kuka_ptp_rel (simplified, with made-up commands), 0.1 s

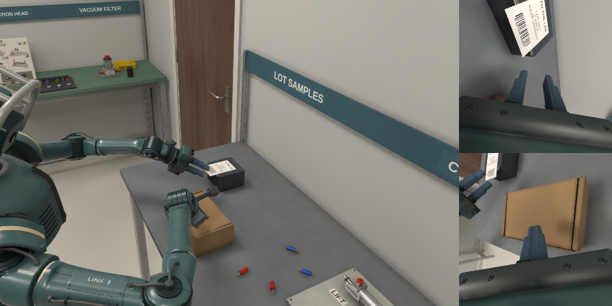R joints 83 37 -87 106 -111 47 62, 519 -5 138, 42 58 -70, 35 -82 -46, 0. L joints 54 48 -56 96 -140 47 106, 645 225 120, 80 -22 -55, 42 -43 80, 28. Torso joints 404. Base. Camera 194 -849 864, 40 77 -50, 89 -45 2

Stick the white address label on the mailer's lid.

L: PTP_REL {A1 -1.70, A2 0.52, A3 1.59, A4 0.04, A5 -0.81, A6 -0.72, A7 3.31}
